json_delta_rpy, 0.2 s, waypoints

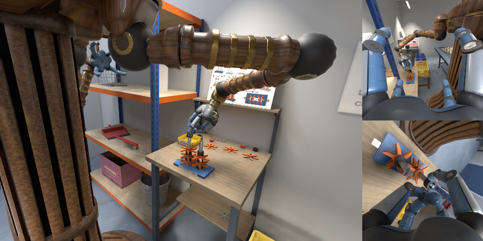R 479 -185 179, -33 34 -88, 9 94 33, 0, tips 0 23 145, 32 -1 179, -1 32 179, 27 1 109. L 300 303 550, -6 -100 4, -74 7 67, 195, tips 0 110 179, 110 0 179, 0 -110 179, -110 0 179. Base. Camera -200 -653 495, 74 61 -28, 65 -76 4

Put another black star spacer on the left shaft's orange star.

{"right": {"position": {"x": 0.1, "y": 0.0, "z": -23.6}, "rotation": {"roll": 0.0, "pitch": -0.2, "yaw": -0.1}, "thumb": {"thumb_x": 0.0, "thumb_y": 3.7, "thumb_z": -3.5}, "index": {"index_x": -5.6, "index_y": 5.2, "index_z": -2.0}, "middle": {"middle_x": 4.1, "middle_y": -6.3, "middle_z": -2.7}, "ring": {"ring_x": -1.1, "ring_y": -0.9, "ring_z": 4.3}}, "left": {"position": {"x": -0.3, "y": 0.3, "z": -0.2}}, "base": {"forward": -0.2, "left": 0.1, "turn_left": 0.0}}
